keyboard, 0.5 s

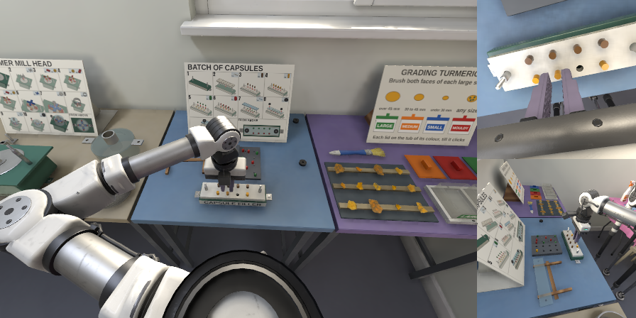R -36 530 339, 0 100 0, 100 0 -5, 15. Base. Camera 599, 0 76 65, 100 0 0

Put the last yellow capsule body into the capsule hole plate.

> a8 r19 w108
